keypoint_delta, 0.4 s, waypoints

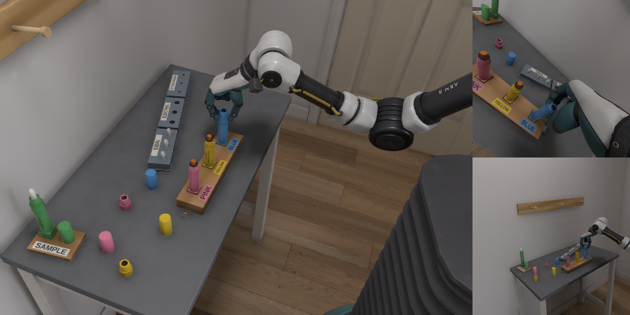R 6 714 859, 0 100 0, -97 0 24, 18, tips 15 30 124, 24 64 125, 6 63 125, -10 40 64, -21 40 58. Base. Camera 833, 4 71 71, 100 -5 0

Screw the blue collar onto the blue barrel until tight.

R500500500482500495519500503t503531487i498484494m499484493r500500497l501500497 B500500500
